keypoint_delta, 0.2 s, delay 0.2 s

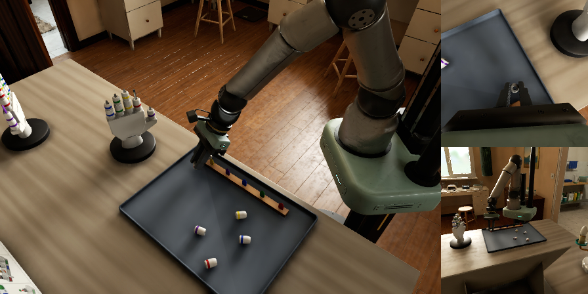R -63 703 636, -44 87 -23, -47 0 88, 17. Base. Camera 743, 0 71 70, 100 -1 0

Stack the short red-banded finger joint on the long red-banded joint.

R462426525492499515508499485 B500500500
